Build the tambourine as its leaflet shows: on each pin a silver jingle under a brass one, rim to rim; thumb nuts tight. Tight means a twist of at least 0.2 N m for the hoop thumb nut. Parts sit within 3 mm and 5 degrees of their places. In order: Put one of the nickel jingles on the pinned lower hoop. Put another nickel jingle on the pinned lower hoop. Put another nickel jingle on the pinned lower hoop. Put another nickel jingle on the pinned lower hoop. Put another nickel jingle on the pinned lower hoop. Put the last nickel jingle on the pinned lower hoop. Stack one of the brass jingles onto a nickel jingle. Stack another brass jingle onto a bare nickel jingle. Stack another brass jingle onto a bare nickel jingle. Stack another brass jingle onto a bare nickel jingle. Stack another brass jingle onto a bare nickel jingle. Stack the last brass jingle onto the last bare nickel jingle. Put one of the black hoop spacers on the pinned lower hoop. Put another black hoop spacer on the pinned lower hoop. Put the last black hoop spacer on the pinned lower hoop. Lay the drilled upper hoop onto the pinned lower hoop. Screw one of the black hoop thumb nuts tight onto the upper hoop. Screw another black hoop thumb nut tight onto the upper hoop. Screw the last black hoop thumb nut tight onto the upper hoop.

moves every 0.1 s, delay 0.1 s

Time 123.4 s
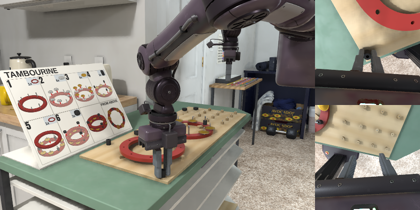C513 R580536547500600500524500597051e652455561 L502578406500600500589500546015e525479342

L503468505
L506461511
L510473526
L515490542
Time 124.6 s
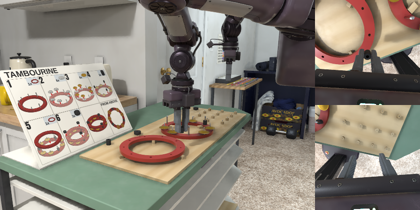C513 R580536547500600500524500597051e652455561 L520564454500600500589500546015e503470384

L518500548500500500500e502489559
L517500545e505492552
L512500534e506497538
L508500520e504501522
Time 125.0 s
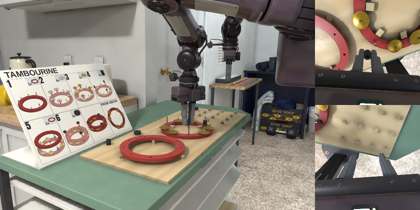C513 R581536547500600500524500597051e652455561 L527564475500600499589500546015e503466409

L503499508
L501499501
hold
hold
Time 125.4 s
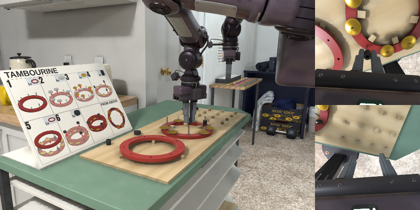C513 R580536547500600500524500597051e652455561 L529564478500600500589500546015e504466415

hold
hold
L500500497
hold
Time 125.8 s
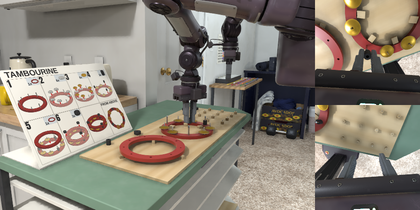C513 R581536547500600500524500597051e652455561 L529564479500600500589500546015e505466415

hold
hold
hold
L500502499
L499504498
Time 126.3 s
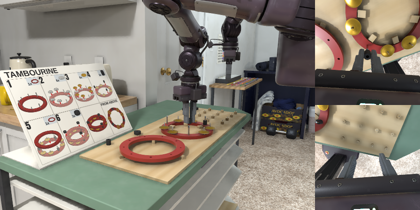C513 R580536547500600500524500597051e652455561 L529565478500600500589500546015e504466415

L500505498
L500504499
L500504499
L501503498
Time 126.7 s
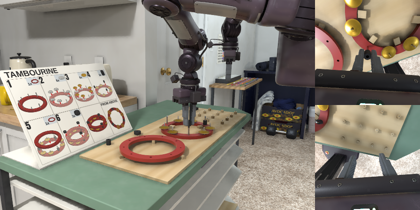C513 R580536547500600500524500597051e652455561 L528567478500600500589500546015e504468415

L501502498
hold
hold
hold
L500506499
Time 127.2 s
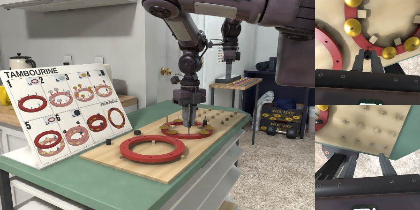C513 R580536547500600500524500597051e652455561 L528568478500600500589500546015e504468415

L500514499
L501517499
L501515499
L500509498
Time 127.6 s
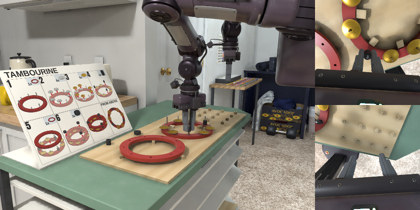C513 R580536547500600500524500597051e652455561 L528573478500600500589500546015e504471416

hold
hold
hold
L500499499500500500514
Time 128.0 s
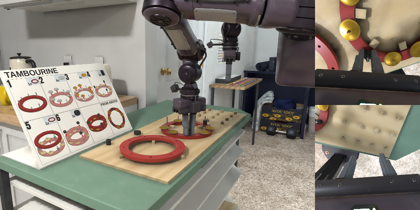C513 R581536547500600500524500597051e652455561 L528575478500600500589500546015e504473417

L500499499500500500513
hold
hold
hold
hold
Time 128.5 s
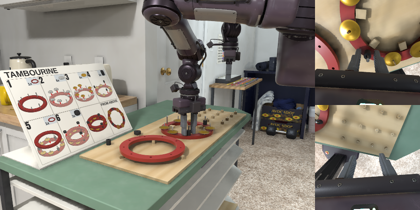C513 R580536547500600500524500597051e652455561 L528575478500600500589500546028e504473417

L501498499
L501491499
L499483498
L491473496500500500503e500483491
L480468494e500480486
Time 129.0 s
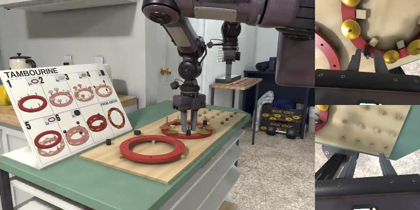C513 R580536547500600500524500597051e652455561 L528572478500600500589500546028e504471416

L466479492e499487483
L455493489e498495482
L449499488e498499484
L448500488e499499489
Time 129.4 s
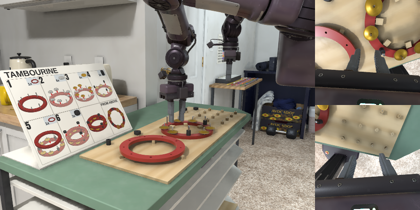C513 R581536547500600500524500597051e652455561 L514563475500600500589500546031e503465408

L449500488
L450499488
L450499488
L450500488
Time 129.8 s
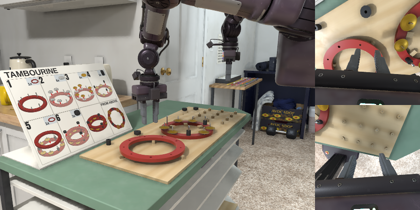C513 R580536547500600500524500597051e652455561 L491563471501600500589500546031e503465403

L449500488
L451501489
L458507490e501506518
L467515492
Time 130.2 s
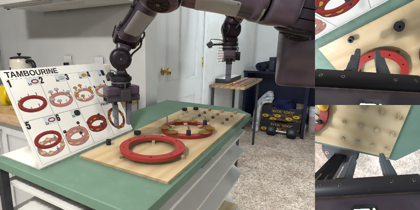C513 R580536547500600500524500597051e652455561 L468563466501600500589499546031e503467406

L481518495
L494517497
L500510499
hold
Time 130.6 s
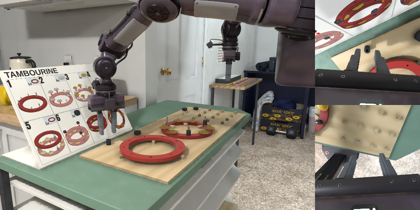C513 R580536547500600500524500597051e652455561 L459571464501600500589500546031e503471411

hold
hold
hold
hold
L502506497
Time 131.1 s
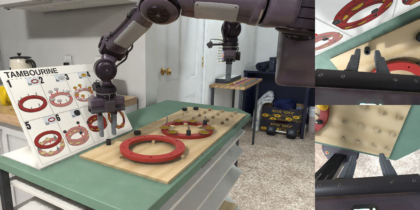C513 R580536547500600500524500597051e652455561 L459571465500600500589500546031e503472411

L503512495
L502515496
L501514498
L501509499
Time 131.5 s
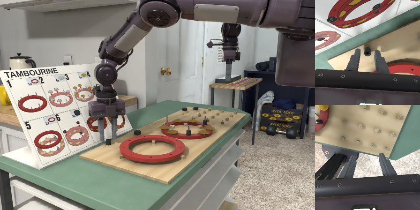C513 R580536547500600500524500597051e652455561 L459576463500600500589500546031e503474411

hold
hold
L502499498501500500478
hold
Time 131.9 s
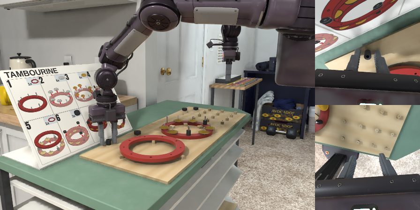C513 R580536547500600500524500597051e652455561 L459578464500600500589500546031e503476411

L501499499
hold
hold
hold
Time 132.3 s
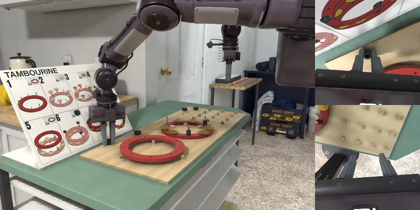C513 R580536547500600500524500597051e652455561 L459578464500600501589500546015e502475411

L501498499
L501492499
L501483499
L503470500
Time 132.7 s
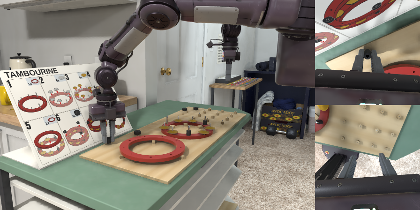C513 R580536547500600500524500597051e652455561 L459576464500600501589500546015e502475410

L507461504
L518471515
L530487527
L536497534499500500500
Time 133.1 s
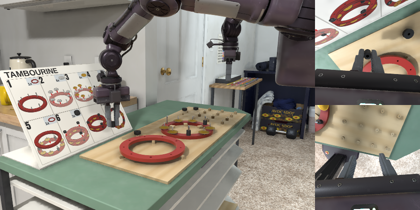C513 R580536547500600500524500597051e652455561 L465563468500600501589500546015e503468408

L537500535
L538501534
L538501533e507502526
L537501533e509500528
